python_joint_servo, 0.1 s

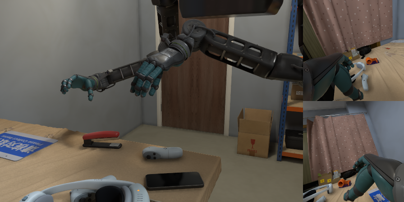R joints -31 7 41 93 126 -62 -61, 330 -434 194, 63 68 -38, 75 -38 55, 79, tips 15 0 125, 21 94 125, 4 94 125, -12 95 122. L joints 9 15 -64 122 -30 -78 80, 389 -67 254, 30 -32 -90, -95 -16 -26, 80, tips 15 0 124, 21 -94 125, 4 -95 125, -12 -95 122. Torso joints 488. Base. Camera 946 387 404, -77 -59 -24, -61 80 -2
right.servo_j([-0.540, 0.115, 0.712, 1.631, 2.192, -1.075, -1.061])
right.gripper.move(0.079)
right.move_thumb(0.015, 0.000, 0.125)
right.move_index(0.021, 0.094, 0.125)
right.move_middle(0.004, 0.094, 0.125)
right.move_ring(-0.012, 0.095, 0.122)
left.servo_j([0.157, 0.267, -1.110, 2.124, -0.528, -1.364, 1.388])
left.gripper.move(0.080)
left.move_thumb(0.015, 0.000, 0.124)
left.move_index(0.021, -0.094, 0.125)
left.move_middle(0.004, -0.095, 0.125)
left.move_ring(-0.012, -0.095, 0.122)
torso.move(0.488)
base.move(0.000, 0.000, 0.000)

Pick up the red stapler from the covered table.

right.servo_j([-0.462, 0.233, 0.668, 1.471, 2.199, -1.226, -1.112])
right.gripper.move(0.080)
right.move_thumb(0.015, -0.001, 0.125)
left.servo_j([0.176, 0.265, -1.223, 2.056, -0.687, -1.284, 1.437])
left.move_thumb(0.015, 0.001, 0.124)
left.move_index(0.021, -0.095, 0.126)
left.move_middle(0.004, -0.094, 0.125)
